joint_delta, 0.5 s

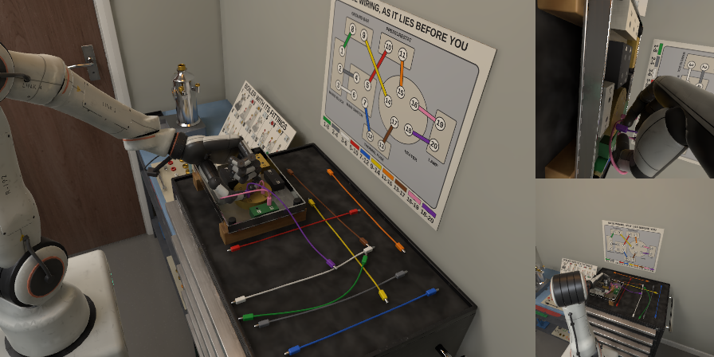R joints -40 1 136 -108 64 43, 541 94 84, 36 -78 -52, 91 42 0, 4, tips 25 48 155, 25 84 156, 9 61 104, -14 57 93, -30 55 84. Torso joints 527. Base. Camera 238 -651 740, 34 72 -60, 91 -42 0

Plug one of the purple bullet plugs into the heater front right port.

R499489500509501486496t500506500i501496501m500501501r500500502l500501500 B500500500
